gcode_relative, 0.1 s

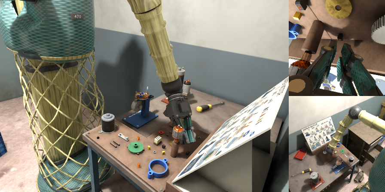R 789 61 61, 64 -37 -67, 49 87 0, 13. Base. Camera 1003 -466 490, -57 69 -43, 75 66 6

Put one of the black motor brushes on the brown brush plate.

G91 G1 X0.0 Y0.0 Z0.0 A0.7 B0.1 C-2.0 S12.6
